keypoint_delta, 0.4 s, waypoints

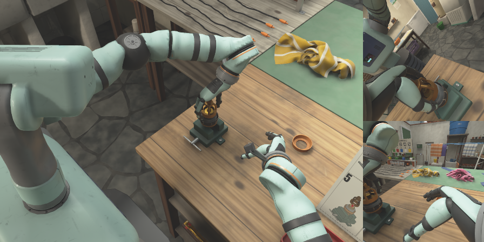R 156 710 480, -45 71 53, 76 0 65, 81, tips 13 -10 103, 18 89 104, 3 90 105. L 37 725 625, 1 100 -1, 83 0 55, 51, tips 13 -8 105, 18 -72 106, 3 -72 106. Base. Camera 839, -5 78 63, 100 6 0

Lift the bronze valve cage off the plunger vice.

R499499501502502497501501498t500500500i500500500m500500500 L499500498503500447493500561t499500500i500500500m500501500 B500500500
